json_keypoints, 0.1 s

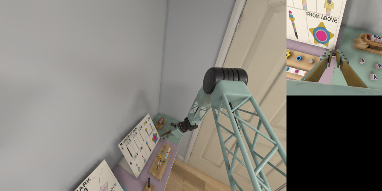R 750 463 38, -8 61 -79, 99 13 0, 17. Base. Camera 57 260 863, 75 49 -45, 54 -84 0
{"arm": {"points": [759.4, 389.9, 133.1, 731.9, 460.4, 38.2, 768.3, 465.1, 38.2]}, "base": [0.0, 0.0, 0.000]}

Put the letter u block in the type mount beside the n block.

{"arm": {"points": [763.8, 399.3, 150.9, 747.1, 465.2, 51.5, 767.0, 466.9, 51.3]}}
